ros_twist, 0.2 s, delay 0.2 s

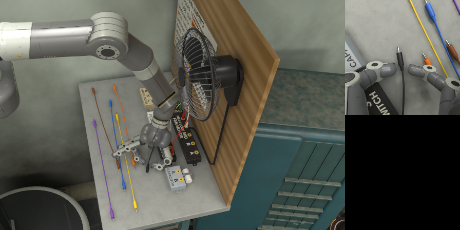R 536 -155 11, -31 -25 -92, -77 63 9, 19, tips 0 -23 158, 30 125 157, 0 20 160, -30 125 157. Base. Camera 222 -960 1211, 30 61 -73, 93 -37 7

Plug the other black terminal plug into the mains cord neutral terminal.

twist: {linear: {x: -0.002, y: -0.001, z: -0.002}, angular: {x: 0.00, y: 0.00, z: 0.00}}
gripper: {position: 0.019}
thumb: {thumb_x: 0.000, thumb_y: 0.000, thumb_z: 0.000}
index: {index_x: 0.000, index_y: 0.000, index_z: 0.000}
middle: {middle_x: 0.000, middle_y: 0.000, middle_z: 0.000}
ring: {ring_x: 0.000, ring_y: 0.000, ring_z: 0.000}
cmd_vel: {linear: {x: 0.000, y: 0.000}, angular: {z: 0.00}}
